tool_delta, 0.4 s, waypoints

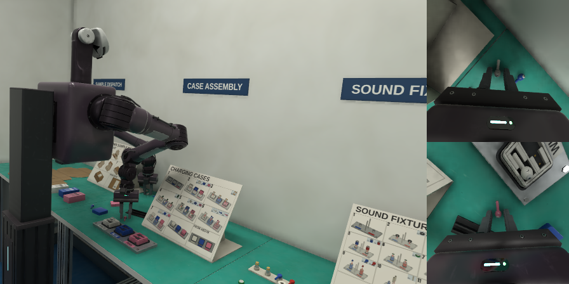R -369 535 1313, 0 100 0, -98 0 -19, 26. L -349 535 1695, 1 98 21, 100 0 -4, 26. Base. Camera 550, 1 12 99, 100 -8 0

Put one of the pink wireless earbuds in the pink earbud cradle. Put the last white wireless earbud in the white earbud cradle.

R500500501500500500486 L501500500500500500486 B500500500
